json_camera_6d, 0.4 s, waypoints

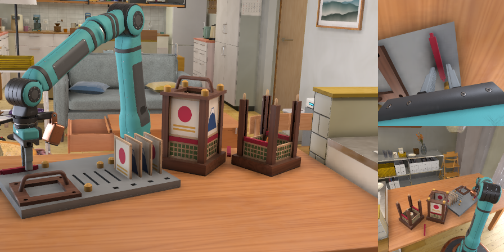R -496 119 1457, -3 97 24, -56 -21 80, 26. Camera 519, 3 -97 -24
{"arm": {"position": [-0.496, 0.119, 1.457], "rotation": [-0.828, 0.103, -0.551, -0.559, -0.214, 0.801], "gripper": 0.026}}

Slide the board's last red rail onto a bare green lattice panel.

{"arm": {"position": [-0.497, 0.120, 1.457], "rotation": [-0.828, 0.103, -0.551, -0.559, -0.213, 0.801], "gripper": 0.000}}
